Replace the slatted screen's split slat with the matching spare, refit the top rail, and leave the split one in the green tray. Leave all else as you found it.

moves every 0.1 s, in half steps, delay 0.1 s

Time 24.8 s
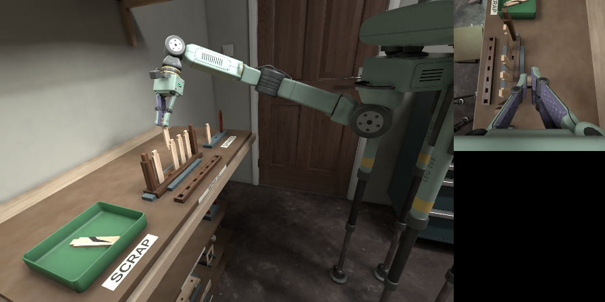C526 R441550412481585450407500536006e535532456

R478498402e480490445
R510502416
R537504436
R552508452
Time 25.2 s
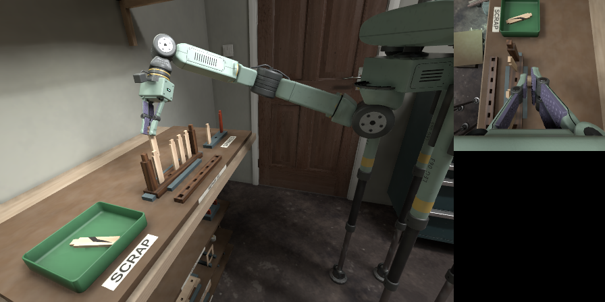C526 R441550394480585451407499537006e533531451

R548520470
R531534485
R515536494
R504526499e504508512
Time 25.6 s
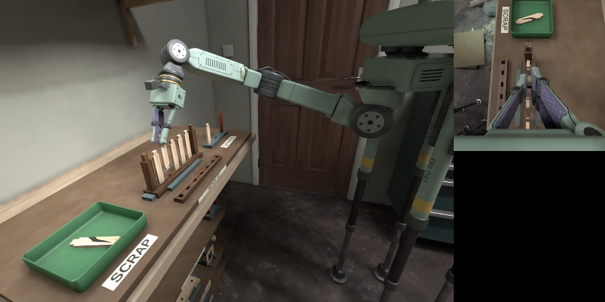C526 R448556389480585451407499537006e536535459

R503516500
hold
hold
R498500501
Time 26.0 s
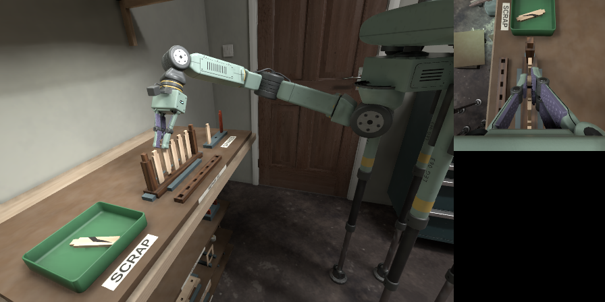C526 R449558389480585451407500536006e536535459

hold
R500502500
R500504500
R498510501
R500514500
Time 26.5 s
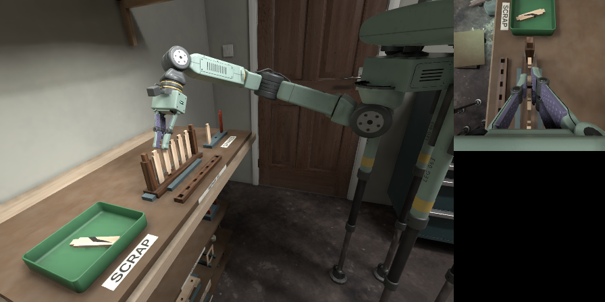C526 R448559389480585451407500536006e536536460

R500516500
R500516500
R500514500
hold
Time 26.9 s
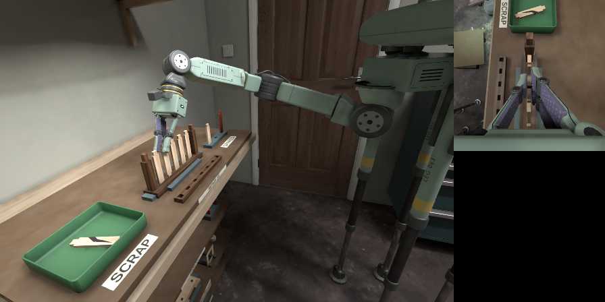C526 R448562389480585451407500536006e536537460

hold
hold
R500500500500500500538
hold
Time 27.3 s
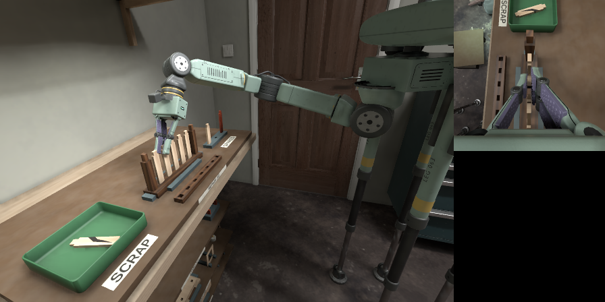C526 R448562389480585451407500536007e536538461

hold
hold
hold
hold
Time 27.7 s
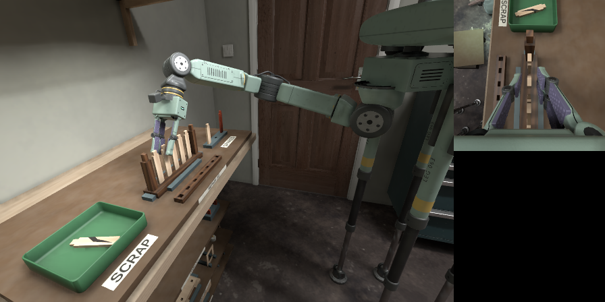C526 R448562389480585451407500536038e536538461

hold
hold
R500488500
R500470500
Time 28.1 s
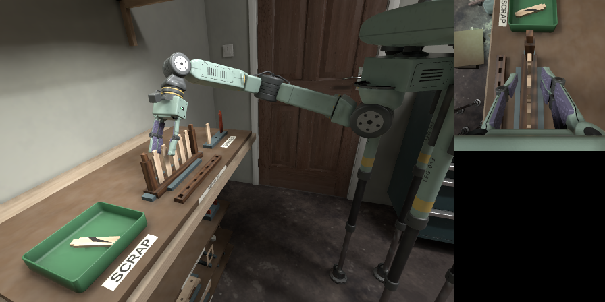C526 R448562389480585451407500536044e536537460

R507446500
R520430498498500501500e509462496
R548436495494500502500e529468526
R583466492491500504500
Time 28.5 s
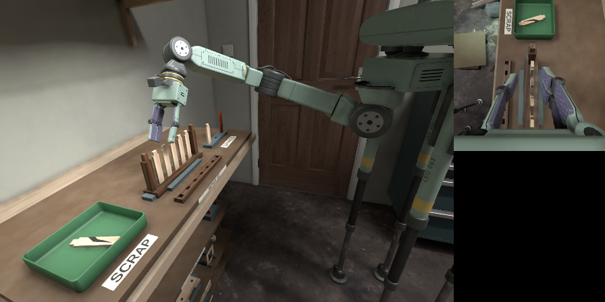C526 R453549388480584449407499536044e539531461

R597510494490500503500
R591550503490500503500
R565578512493500500500e546552570
R536592519e535552551
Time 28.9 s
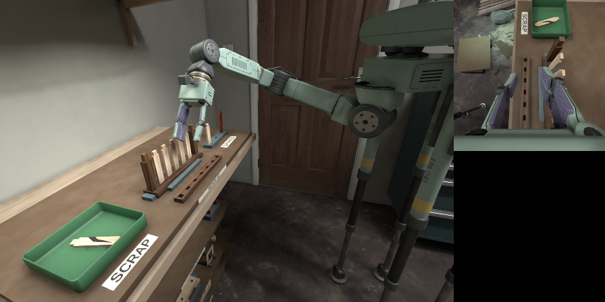C526 R471557389477580444407499537044e550538478

R516582518e521544532
R505556514e514530519
R503528508
R502510503500500500500
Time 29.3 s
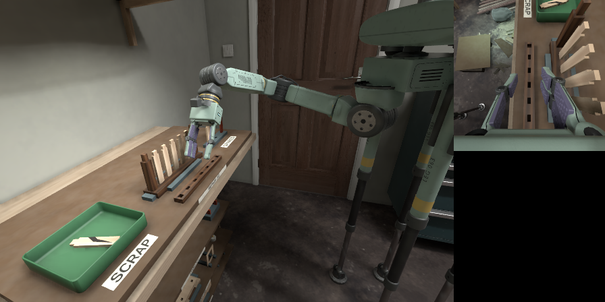C526 R473569392477579444407500537044e553544483

hold
hold
hold
R500522500496500501500
R500544500492498503500
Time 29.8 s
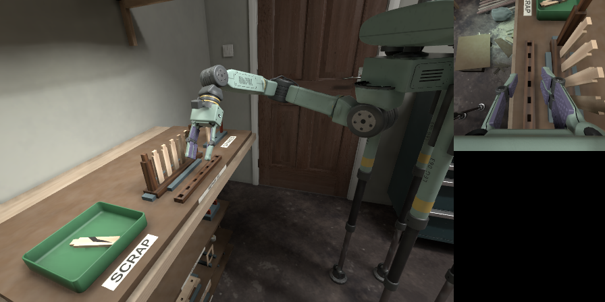C526 R473570392477579443407500537044e554546483

R498556501
R498548501497500502500
R500534500
R500518500
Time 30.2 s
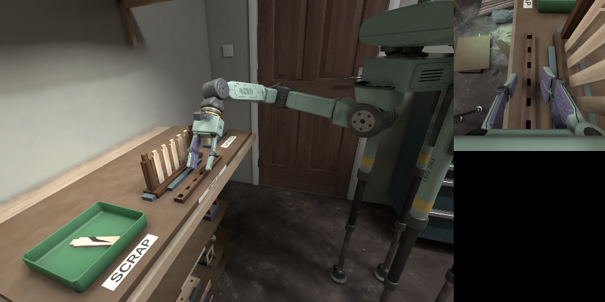C526 R473580392476577440407500536044e555554485

R500508500
hold
hold
hold
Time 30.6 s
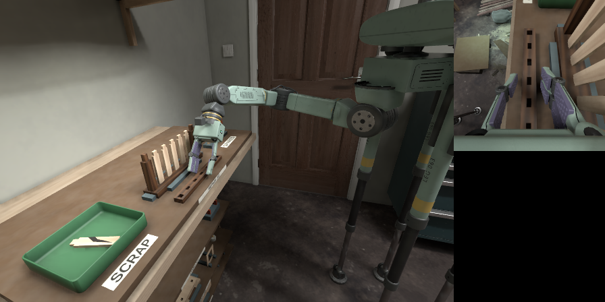C526 R473582392476577440407499536044e555554485

R500500500500500500460
R500500500500500500460
R500500500500500500460
R500500500500500500460
hold
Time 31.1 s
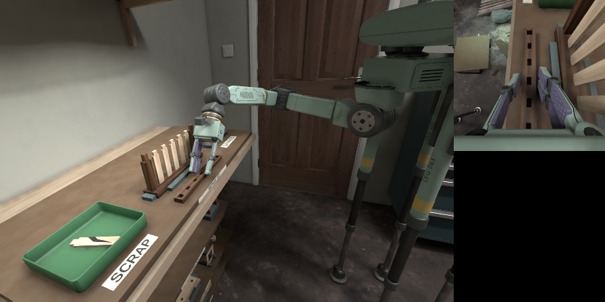C526 R473582392476577440407499536028e555554485

hold
hold
hold
R500486500
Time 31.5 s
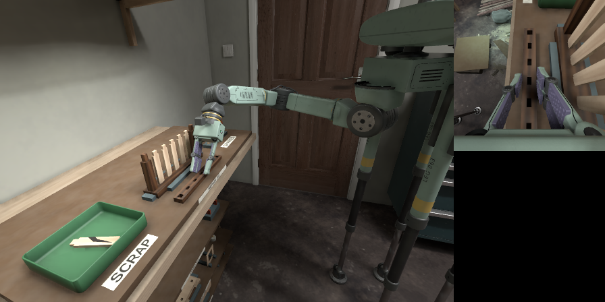C526 R473582392476577440407499536027e555554485

R500464500e496476495
R500434500e498458494
R500406500e493448487
R499388498501500502500e494442485
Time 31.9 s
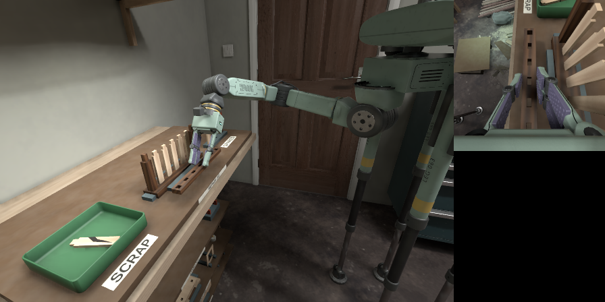C526 R473569392476577440407499536027e555547484

R497384500e493440480
R486396505500500503500e487448475
R463416514500500503500e480460470
R439440522
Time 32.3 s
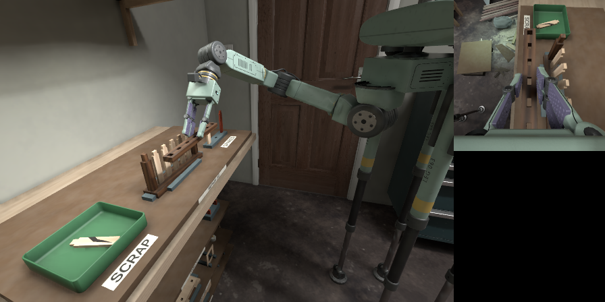C526 R470547393475577441407498536027e552536479

R427472526501500502500
R426500527
R434520525
R454526519
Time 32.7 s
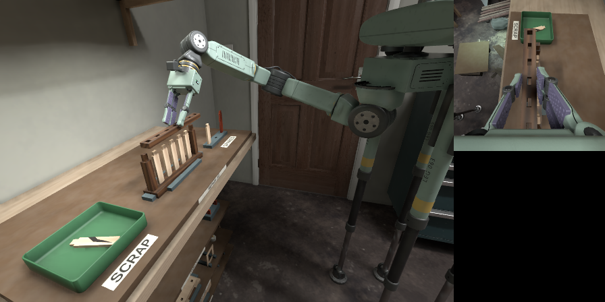C526 R455545399475577441407498536027e544536471

R479522508
R496514501
hold
R501502502
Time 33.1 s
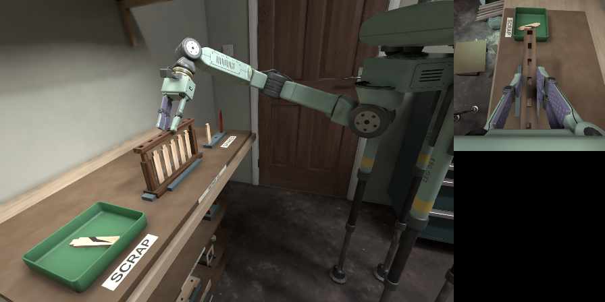C526 R452548399474577441407497536027e543538470

hold
hold
R500500500498500497500
R502504499498500494500
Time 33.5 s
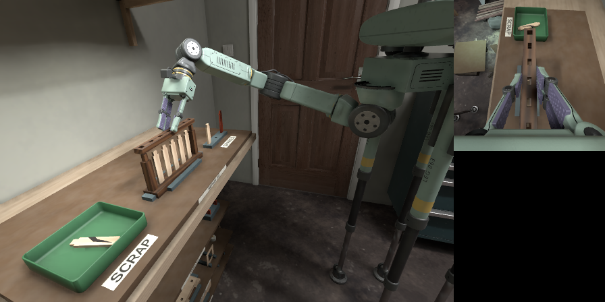C526 R452549400475577441407498537027e543538470

R502510499e500500500
R500516500499500498500e504504505
R501518502
R501520502
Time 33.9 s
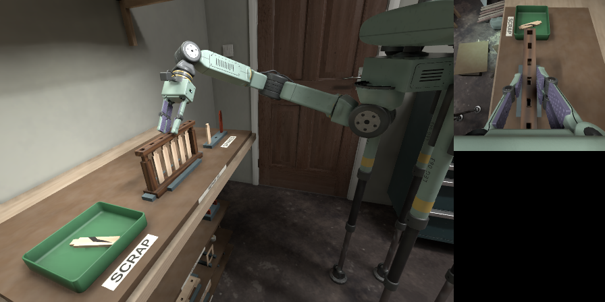C526 R453551400477577440407500536027e543539471

R500520500
R500518500
hold
R500504500
